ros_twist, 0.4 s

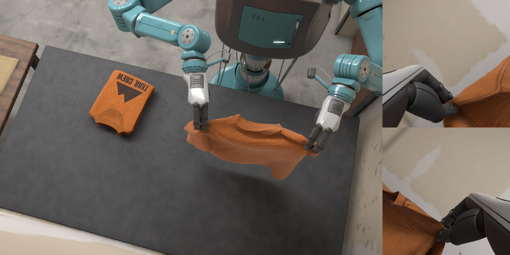R 583 -144 557, 62 16 -77, 76 13 64, 0, tips 16 40 126, 22 53 126, 4 48 125. L 584 143 556, 62 -16 -77, -76 12 -64, 0, tips 16 -35 125, 22 -49 125, 4 -48 125. Base. Camera 901 -85 1528, -30 -8 -95, -21 98 -2

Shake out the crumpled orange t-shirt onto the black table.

right_twist: {linear: {x: 0.008, y: -0.002, z: 0.196}, angular: {x: 0.04, y: -0.71, z: 0.00}}
right_gripper: {position: 0.000}
right_thumb: {thumb_x: 0.000, thumb_y: 0.000, thumb_z: 0.000}
right_index: {index_x: 0.000, index_y: 0.000, index_z: 0.000}
right_middle: {middle_x: 0.000, middle_y: 0.000, middle_z: 0.000}
left_twist: {linear: {x: 0.008, y: 0.000, z: 0.195}, angular: {x: -0.03, y: -0.68, z: -0.01}}
left_gripper: {position: 0.000}
left_thumb: {thumb_x: 0.000, thumb_y: 0.000, thumb_z: 0.000}
left_index: {index_x: 0.000, index_y: 0.000, index_z: 0.000}
left_middle: {middle_x: 0.000, middle_y: 0.000, middle_z: 0.000}
cmd_vel: {linear: {x: 0.000, y: 0.000}, angular: {z: 0.000}}
